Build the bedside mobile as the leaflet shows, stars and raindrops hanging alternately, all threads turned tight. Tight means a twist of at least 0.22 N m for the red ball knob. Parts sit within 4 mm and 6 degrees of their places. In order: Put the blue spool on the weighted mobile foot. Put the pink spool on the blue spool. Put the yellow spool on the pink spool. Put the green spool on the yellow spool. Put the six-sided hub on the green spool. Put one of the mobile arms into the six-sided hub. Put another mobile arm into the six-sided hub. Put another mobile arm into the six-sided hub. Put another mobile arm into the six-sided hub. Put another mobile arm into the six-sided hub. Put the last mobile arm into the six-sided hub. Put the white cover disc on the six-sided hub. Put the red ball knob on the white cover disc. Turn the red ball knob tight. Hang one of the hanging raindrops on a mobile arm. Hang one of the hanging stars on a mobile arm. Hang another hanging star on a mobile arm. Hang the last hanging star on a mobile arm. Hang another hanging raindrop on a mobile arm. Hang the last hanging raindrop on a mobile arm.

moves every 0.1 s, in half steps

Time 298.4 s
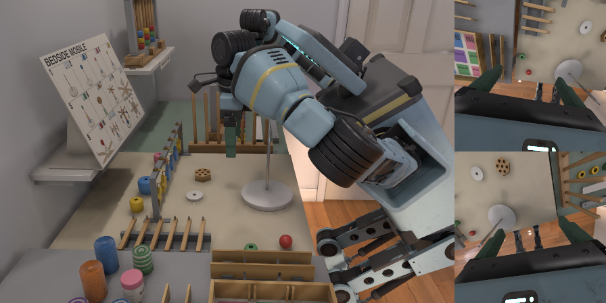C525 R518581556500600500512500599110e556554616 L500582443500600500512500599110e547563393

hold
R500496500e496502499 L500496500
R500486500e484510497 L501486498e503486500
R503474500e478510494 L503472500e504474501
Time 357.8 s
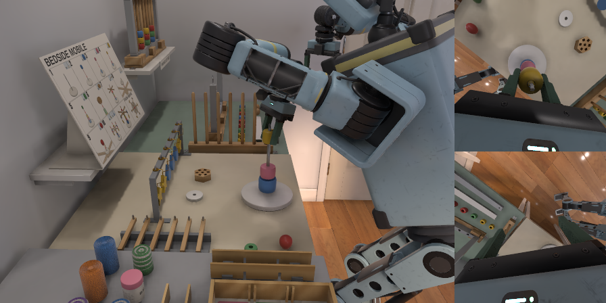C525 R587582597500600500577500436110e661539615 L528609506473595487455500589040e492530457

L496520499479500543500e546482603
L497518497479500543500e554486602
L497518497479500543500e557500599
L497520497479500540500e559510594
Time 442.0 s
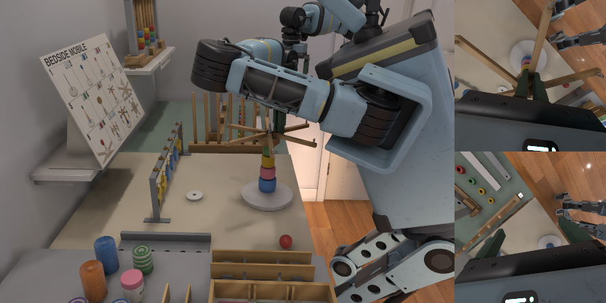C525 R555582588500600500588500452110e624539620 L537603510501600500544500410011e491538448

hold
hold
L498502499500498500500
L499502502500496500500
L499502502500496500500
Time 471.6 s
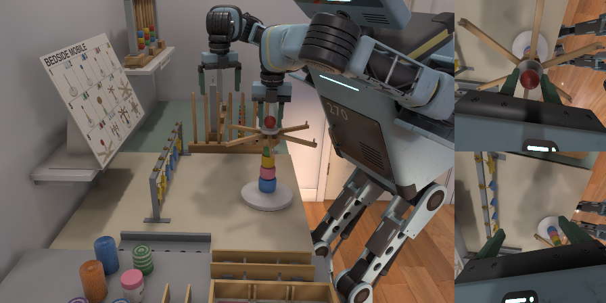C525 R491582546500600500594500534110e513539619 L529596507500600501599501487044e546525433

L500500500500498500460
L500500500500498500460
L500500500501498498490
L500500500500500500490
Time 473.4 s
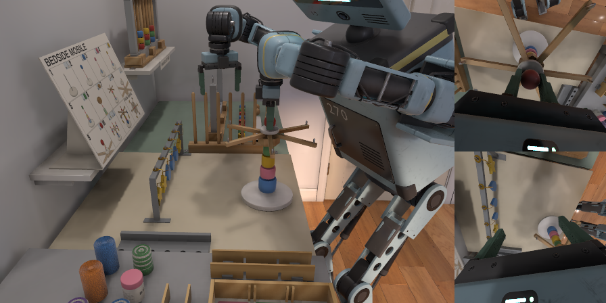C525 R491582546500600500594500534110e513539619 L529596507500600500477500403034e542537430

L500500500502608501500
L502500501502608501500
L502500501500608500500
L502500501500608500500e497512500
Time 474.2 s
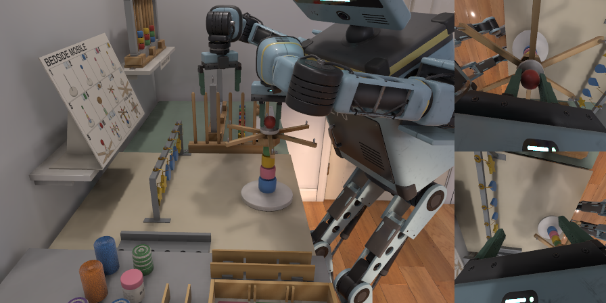C525 R491582546500600500594500534110e513539619 L529596507500600500405500530034e540546430

L502500501500610500500
L502500501500610500500
L502500501500608500500
L502500501500608500500
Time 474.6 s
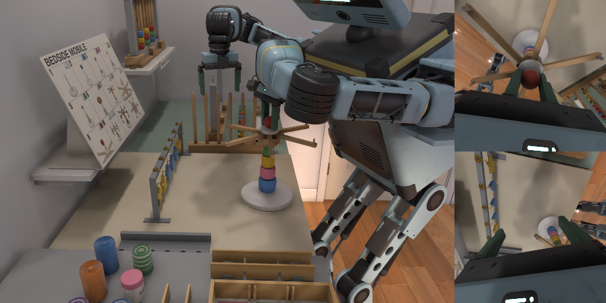C525 R491582546500600500594500534110e513539619 L529596507500600500448500586034e539550430

L502500501502610501500
L502500501502610501500
L502500501500608500500e500502500
L502500501500608500500
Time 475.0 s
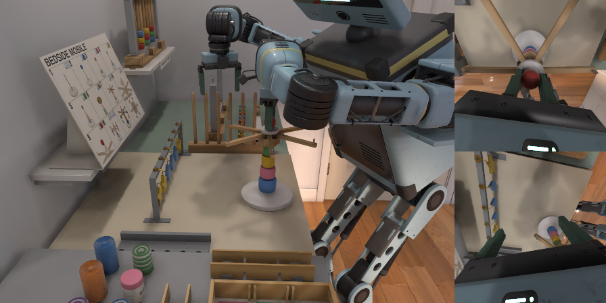C525 R491582546500600500594500534110e513539619 L529596507500600500537500593034e539552430

L502500501500608500500
L502500501500606500500
L502500501500586500500
L502500501500562500500
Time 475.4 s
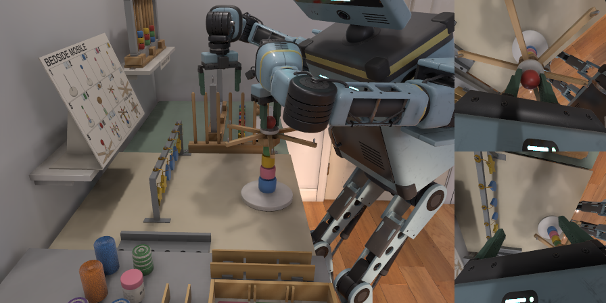C525 R491582546500600500594500534110e513539619 L529596507500600500591500542034e539554431

L502500501500534500500
hold
hold
L502500501500500500510
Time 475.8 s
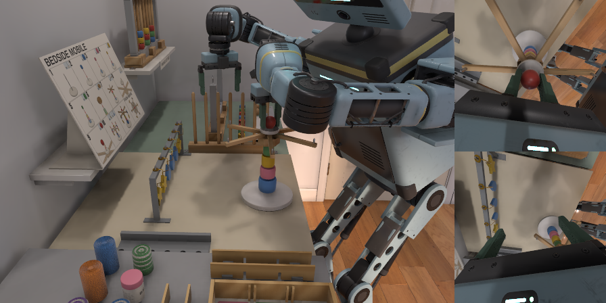C525 R491582546500600500594500534110e513539619 L529596507500600500596500528034e539554431

hold
hold
hold
L498500499500494500500
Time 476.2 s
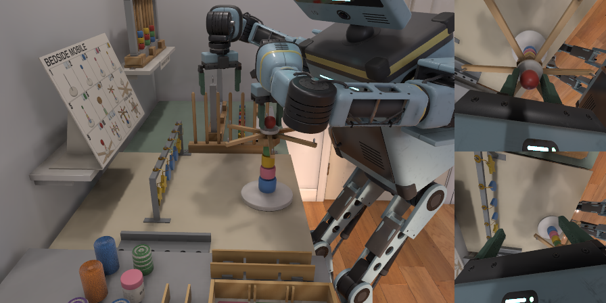C525 R491582546500600500594500534110e513539619 L529596507500600500596500528044e539554431

L498500499500466500500
L500500500500434500500
L500500500500410500500
L500498500500398500500
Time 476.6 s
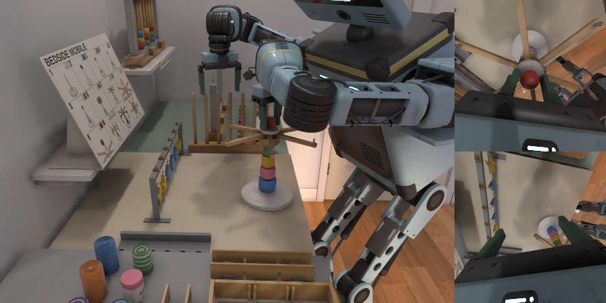C525 R491582546500600500594500534110e513539619 L529596507500600500575500567044e539553431

L500498500500392500500
L500500500500392500500
L500500500501392498500
L500500500501392498500e503482497
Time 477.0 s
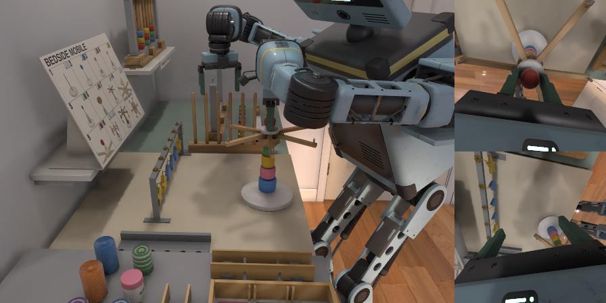C525 R491582546500600500594500534110e513539619 L529596507500600501503499600044e539551430

L500500500500392500500
L500500500500392500500
L500500500500392500500
L498500499498392499500
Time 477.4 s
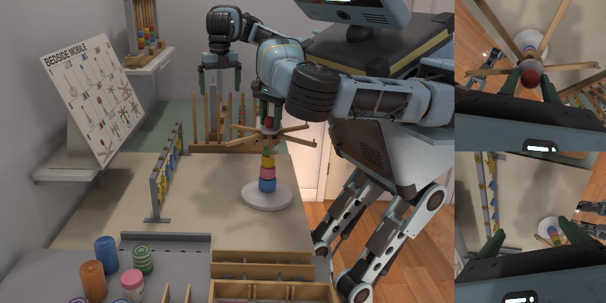C525 R491582546500600500594500534110e513539619 L529596507500600501429499570044e540548430

L500500500500392497500
L500500500500392500500
L500500500500392500500
L501500498500392500500e504480498
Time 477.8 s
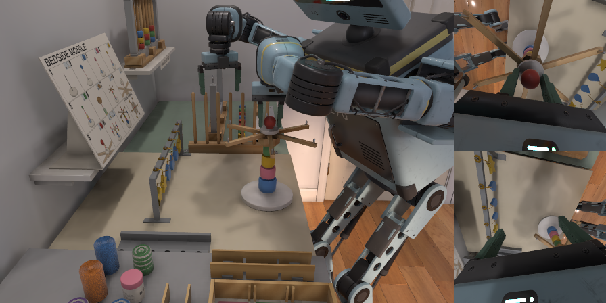C525 R491582546500600500594500534110e513539619 L529596507500600500400500495044e540545430

L500500500500392500500
L500498500500392500500
L500500500500392500500
L500500500500392500500e507474498
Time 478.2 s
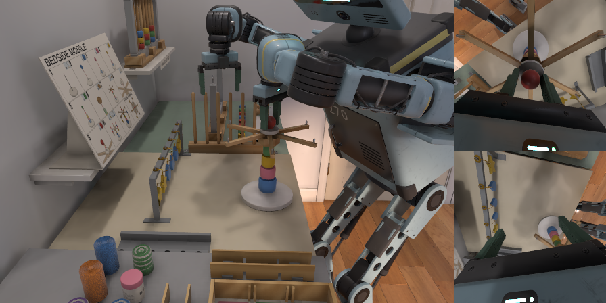C525 R491582546500600500594500534110e513539619 L529596507500600500435500424044e541540430

L500500500500392500500
L500500500500392500500
L500500500501392498500
L500500500500392497500
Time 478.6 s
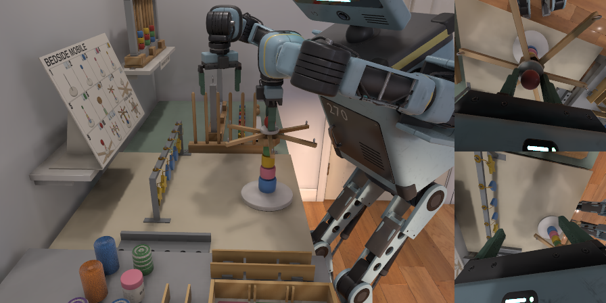C525 R491582546500600500594500534110e513539619 L529596507500600501512501401044e542535430

L500498500498392499500
L500500500500392500500
L500500500500392500500e512466505
L500500500500396500500
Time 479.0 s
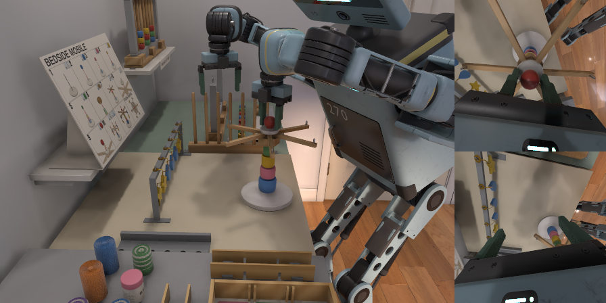C525 R491582546500600500594500534110e513539619 L529596507500600501581500441044e544529431

L500498500500416500500
L500500500500440500500
L500500500501466498500
L500500500500486500460
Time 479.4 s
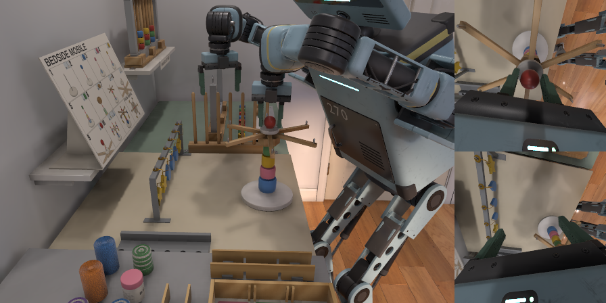C525 R491582546500600500594500534110e513539619 L529596507500600501599500485044e546525432

L500500500500494500460
L500500500500498500460
L500500500498498499490
L500500500498500499490
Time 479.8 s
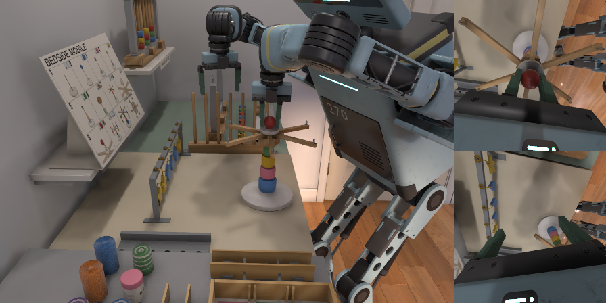C525 R491582546500600500594500534110e513539619 L529596507500600500599500488034e546525433

L500500500500500500490
hold
hold
hold
L500500500500534500500
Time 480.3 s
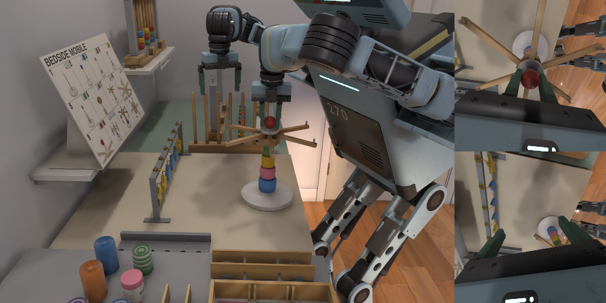C525 R491582546500600500594500534110e513539619 L529596507500600500599500488034e546525433

L500500500500570500500
L500500500500592500500
L500500500500604500500
L500500500500608500500
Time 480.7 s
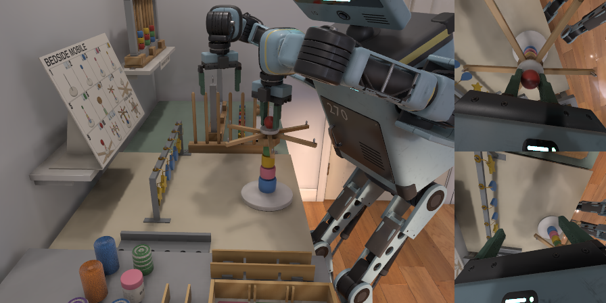C525 R491582546500600500594500534110e513539619 L529596507500600500564500423034e544530431

L500500500500608500500
L500500500500608500500
L500500500500608500500
L500500500500608500500
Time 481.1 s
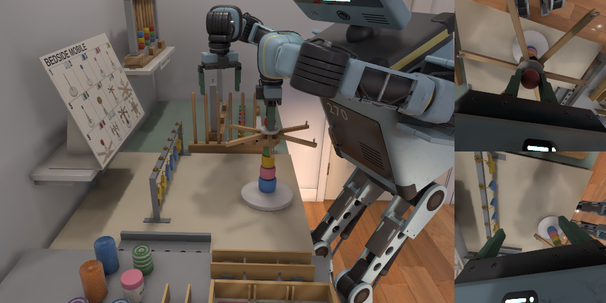C525 R491582546500600500594500534110e513539619 L529596507500600500488500401034e542536430

L500500500500610500500e495518496
L500500500500610500500
L500500500502608501500
L502500501502608501500
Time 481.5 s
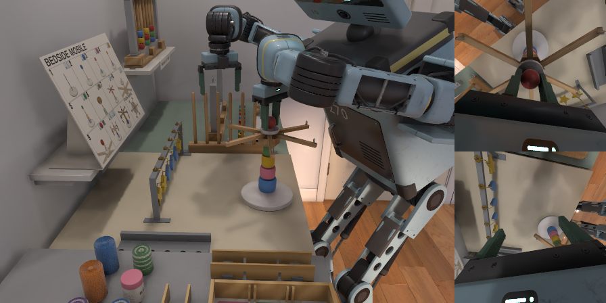C525 R491582546500600500594500534110e513538619 L529596507500600501419500441034e541541430

L502500501500610500500
L502500501500610500500
L502500501500608500500
L502500501500608500500
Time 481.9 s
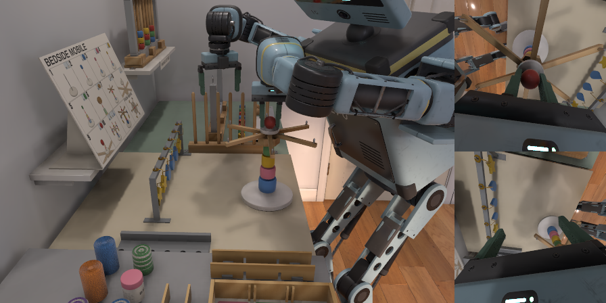C525 R491582546500600500594500534110e513538619 L529596507500600500402500520034e540546430

L502500501500610500500
L502500501502610501500
L502500501502608501500
L502500501500608500500
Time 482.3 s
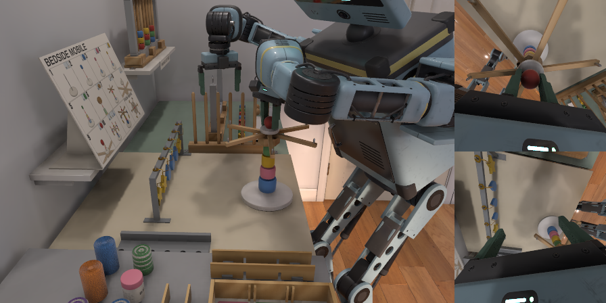C525 R491582546500600500594500534110e513538619 L529596507500600500448500585034e539549430

L502500501500610500500
L502500501502610501500e499506502
L502500501502608501500
L502500501500608500500
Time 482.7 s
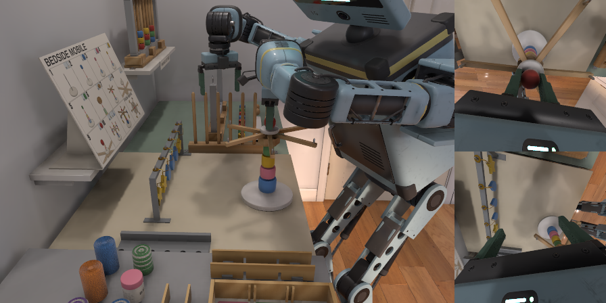C525 R491582546500600500594500534110e513539619 L529596507500600500528500596034e539551430

L503500500500610500500
L503500500500610500500
L503500500500604500500
L502500501500586500500
